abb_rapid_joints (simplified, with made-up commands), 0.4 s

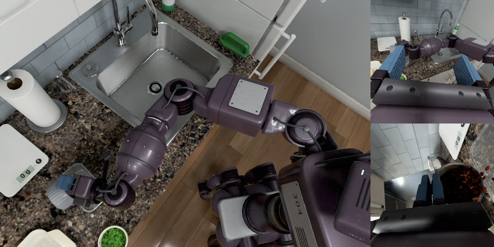R joints 74 46 -60 93 2 -81 -6, 803 -194 1077, 90 -35 -26, -26 7 -96, 6. L joints 60 44 -2 129 -91 59 7, 508 87 1338, 28 -96 -7, -96 -28 1, 94. Torso joints 217. Camera 574 -70 1802, -18 -34 -92, -98 15 14
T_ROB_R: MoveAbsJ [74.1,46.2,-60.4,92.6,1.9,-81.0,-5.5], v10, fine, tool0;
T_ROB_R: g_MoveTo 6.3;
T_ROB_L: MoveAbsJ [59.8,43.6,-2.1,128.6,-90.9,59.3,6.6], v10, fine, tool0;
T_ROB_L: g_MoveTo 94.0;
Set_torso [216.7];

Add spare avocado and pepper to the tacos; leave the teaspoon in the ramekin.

T_ROB_R: MoveAbsJ [69.1,46.7,-58.3,96.1,-7.6,-81.1,6.3], v50, fine, tool0;
T_ROB_R: g_MoveTo 0.0;
